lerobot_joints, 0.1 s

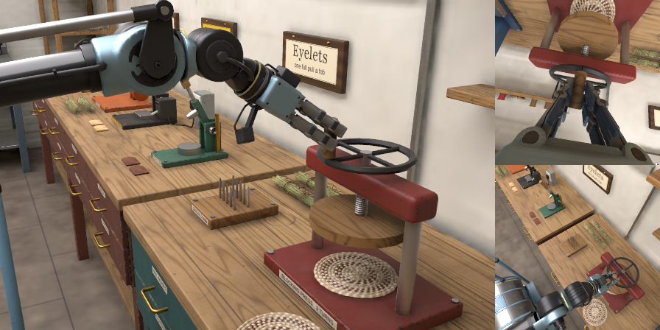R joints -86 4 82 -3 35 2, 320 776 1228, 7 82 -57, -100 9 0, 24. Camera 1022 255 1479, -83 44 -34, 46 89 0
{"j1.pos": -86.2, "j2.pos": 3.8, "j3.pos": 82.4, "j4.pos": -2.7, "j5.pos": 34.8, "j6.pos": 2.5, "grip.pos": 20}

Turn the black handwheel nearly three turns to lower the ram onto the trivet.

{"j1.pos": -86.7, "j2.pos": 3.8, "j3.pos": 82.4, "j4.pos": -3.3, "j5.pos": 34.8, "j6.pos": 3.3, "grip.pos": 0}
